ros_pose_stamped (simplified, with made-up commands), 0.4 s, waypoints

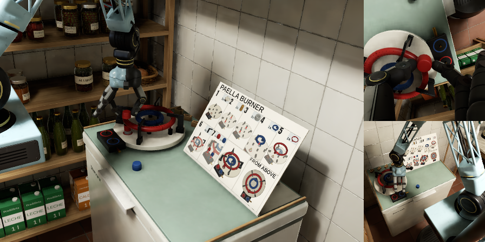R 546 213 1018, 0 0 -100, -89 46 0, 29, tips 0 -27 176, 30 109 169, 0 25 178, -30 100 174. Base. Camera 20 -906 1623, 51 73 -46, 83 -55 5
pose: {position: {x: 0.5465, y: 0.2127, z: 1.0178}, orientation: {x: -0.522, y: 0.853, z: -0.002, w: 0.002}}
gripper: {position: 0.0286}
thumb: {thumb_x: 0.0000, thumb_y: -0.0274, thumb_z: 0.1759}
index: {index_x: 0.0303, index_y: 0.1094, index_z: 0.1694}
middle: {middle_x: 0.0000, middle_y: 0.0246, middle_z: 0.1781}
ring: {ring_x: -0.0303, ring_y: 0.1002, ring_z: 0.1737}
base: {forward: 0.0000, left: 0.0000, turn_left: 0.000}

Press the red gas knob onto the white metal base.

pose: {position: {x: 0.5008, y: 0.2876, z: 0.9966}, orientation: {x: -0.495, y: 0.869, z: -0.003, w: 0.001}}
gripper: {position: 0.0136}
thumb: {thumb_x: 0.0000, thumb_y: -0.0227, thumb_z: 0.1748}
index: {index_x: 0.0303, index_y: 0.1107, index_z: 0.1685}
middle: {middle_x: 0.0000, middle_y: 0.0180, middle_z: 0.1763}
ring: {ring_x: -0.0303, ring_y: 0.1003, ring_z: 0.1737}
base: {forward: 0.0001, left: 0.0000, turn_left: 0.000}
